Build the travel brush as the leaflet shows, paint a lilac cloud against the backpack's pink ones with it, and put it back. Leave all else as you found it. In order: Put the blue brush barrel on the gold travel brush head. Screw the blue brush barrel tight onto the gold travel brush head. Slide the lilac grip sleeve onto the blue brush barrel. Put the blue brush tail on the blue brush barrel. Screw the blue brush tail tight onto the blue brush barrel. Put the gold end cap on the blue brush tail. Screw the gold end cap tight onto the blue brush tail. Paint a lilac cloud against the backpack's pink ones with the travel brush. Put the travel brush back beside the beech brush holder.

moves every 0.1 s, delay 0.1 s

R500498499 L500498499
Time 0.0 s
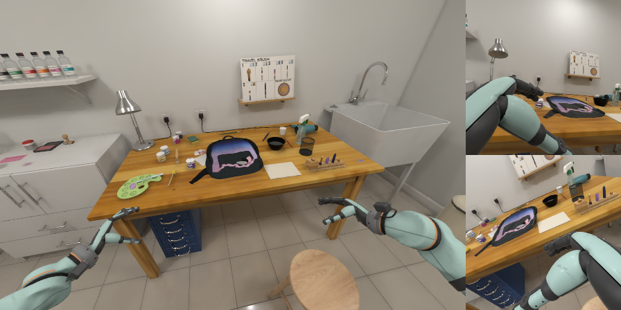C533 R566612335412543520530519594081t513490603i518589604m503589605e615597232 L421612327575543550534541415081t513510603i518411604m503411605e375583219 E522525

R500502499e503499501 L500502499
R500511499e508502502 L500510499e501508502
R501520499e511508503 L501518499e501513503
R501524500499500500500e511512504 L501523500499500500500e502516503
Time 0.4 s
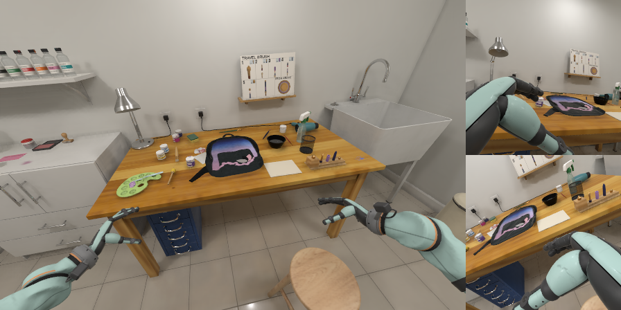C534 R565613334412543520530519594081t513490603i518589604m503589605e616594231 L421613325575543550534541415081t513510603i518411604m503411605e375581218 E522525

R501524500e510514504 L501523500e502516503
R500519499e510514503 L500519499e502514503
R500512498501500500500e511512503 L500514498501500500500e501512502
R500503498e511506503 L500506498e501508500
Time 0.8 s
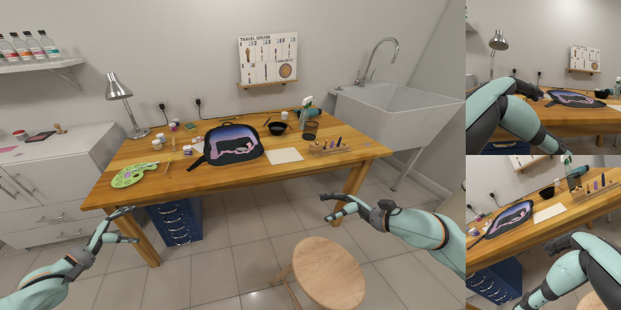C537 R563612328412543519530520593081t513490603i518589604m503589605e618588227 L418612319575544550534540415081t513510603i518411604m503411605e373576212 E522525

R500498498e507500502 L500499498501500500500
hold
hold
R499499498
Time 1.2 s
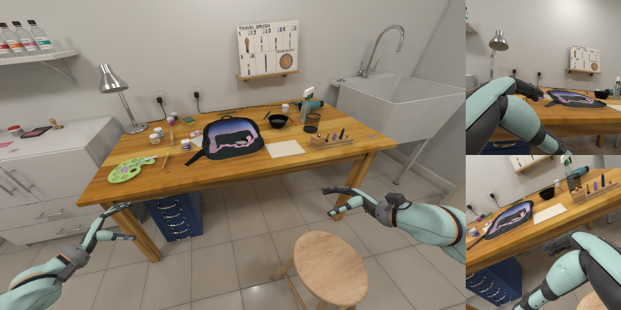C538 R562607325412543519530519594081t513490603i518589604m503589605e620584225 L417608316575543551534541415081t513510603i518411604m503411605e373574209 E522525

hold
R501499500500500501500
R503496500500502505500
R507489500499506511500
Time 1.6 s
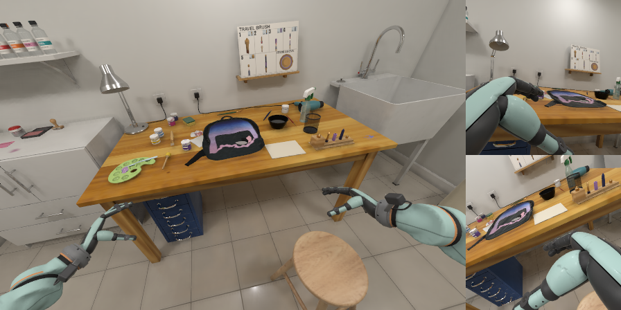C538 R562607325412542519529519594081t513490603i518589604m503589605e620585225 L417608316575543551534541415081t513510603i518411604m503411605e373574210 E522525

R513482500497510519500
R521476500496513527500e502507486
R531470500496516535500e502508482
R544465499496520543500e501510477
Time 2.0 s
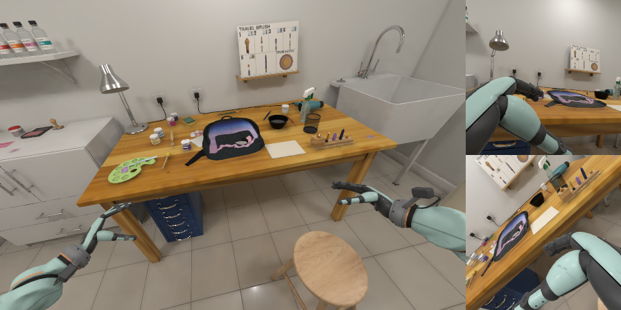C538 R569597326407512534536535586081t513490603i518589604m503589605e621587221 L417608316575543551534541415081t513510603i518411604m503411605e373574210 E522525

R560462496496523549500e501512472
R576461489497525555500e501512468
R591463480499526561500e500512464
R604467468502526566500e498510460
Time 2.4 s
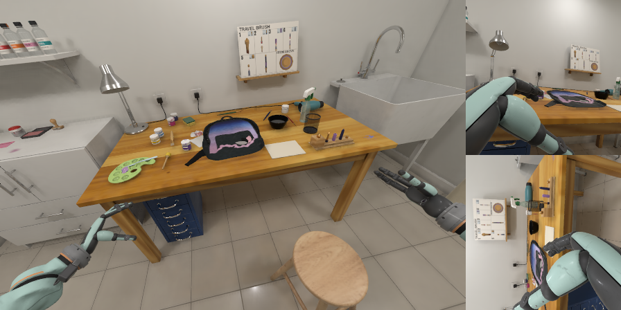C538 R600579325440452564523566572081t513490603i518589604m503590605e622591208 L417608316575543551534541415081t513510603i518411604m503411605e373574210 E522525

R614474453506527569500
R618482438510527570500
R614490424515527570500
R604495413520526569500
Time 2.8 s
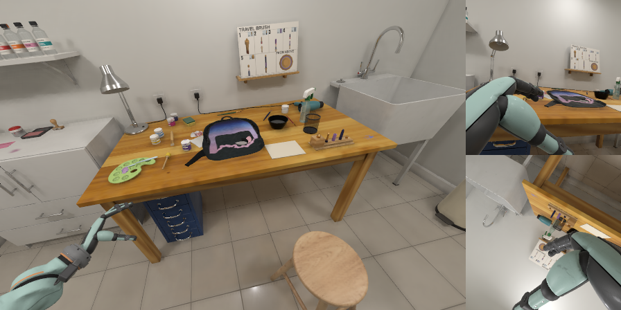C538 R653569303536431563481561577081t513490603i518589604m503590605e622593190 L417608317575543551534541415081t513510603i518411604m503411605e373574210 E522525

R590499406525525566500
R574500404528524562500
R556498407531522558500
R538494414533520553500
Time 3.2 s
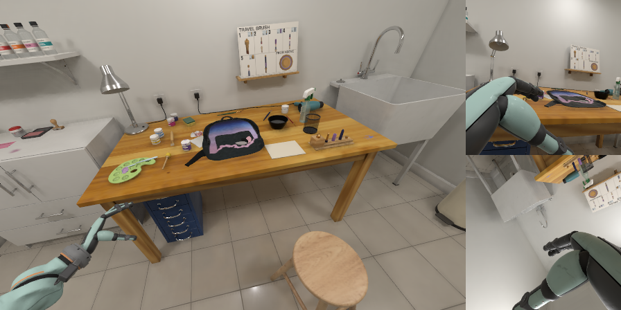C538 R692571261597487522478503598081t513490603i518589604m503590605e619587169 L417608317575543551534541415081t513510603i518411604m503411605e373574210 E522525

R522490424532518548500
R509485436531516543500
R500481449529513538500e492481477
R493479460527511533500e492478478
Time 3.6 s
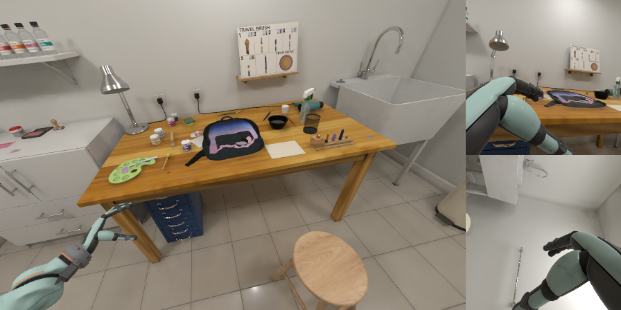C538 R701569232590544508513458590081t513490603i518589604m503590605e615579154 L417608317575543551534541415081t513510603i518411604m503411605e373574211 E522525

R489477469524509529500e493479482
R486477478520506525500e494479485
R486479485516505520500e495481488
R487482490513504516500e496485491
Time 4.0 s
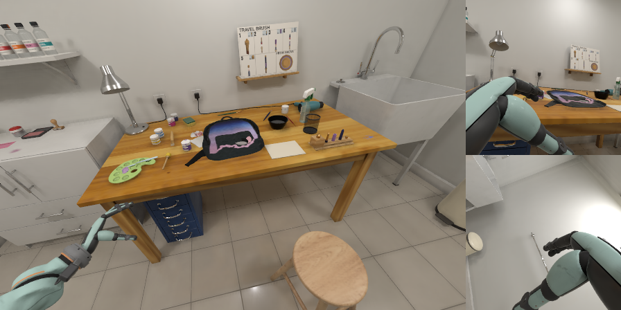C538 R695560218561577522549442565081t513490603i518589604m503590605e612570145 L417608317575543551534541415081t513510603i518411604m503411605e373574211 E522525

R490486493509502511500e497491494
R493490496505501507500e499495497
Re499496498
hold
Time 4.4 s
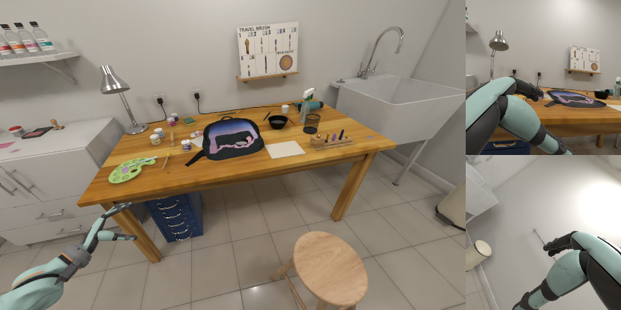C538 R691556216549582529560444557081t513490603i518589604m503590605e610565142 L417608317575543551534541415081t513510603i518411604m503411605e373574211 E522525

hold
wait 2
R499498500501500500500
R499497499
R499497499
